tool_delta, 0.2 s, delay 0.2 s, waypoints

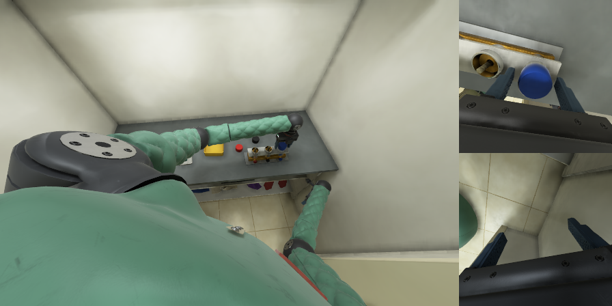R 566 1101 352, 0 100 0, 78 0 62, 110. L 328 772 574, 0 100 0, 99 0 12, 72. Base. Head 34 55. Camera 1678, 0 83 56, 100 0 0

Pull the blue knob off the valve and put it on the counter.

R500500500 L500500500499499501460 B500500500
